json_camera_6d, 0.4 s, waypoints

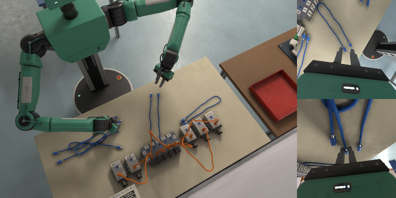R -196 156 1435, 34 5 94, -71 -64 30, 13. L 63 -93 1375, -27 65 71, -74 -61 28, 24. Base. Camera 1389, -1 -42 -91
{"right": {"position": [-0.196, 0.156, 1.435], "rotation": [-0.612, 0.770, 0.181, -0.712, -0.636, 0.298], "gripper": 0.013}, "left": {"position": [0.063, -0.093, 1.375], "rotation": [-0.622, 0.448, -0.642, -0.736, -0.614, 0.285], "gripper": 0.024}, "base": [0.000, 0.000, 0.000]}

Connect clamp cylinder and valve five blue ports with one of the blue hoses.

{"right": {"position": [-0.222, 0.131, 1.348], "rotation": [-0.533, 0.834, 0.139, -0.778, -0.548, 0.307], "gripper": 0.000}, "left": {"position": [0.063, -0.093, 1.375], "rotation": [-0.623, 0.446, -0.642, -0.736, -0.612, 0.289], "gripper": 0.024}, "base": [0.000, 0.000, 0.000]}
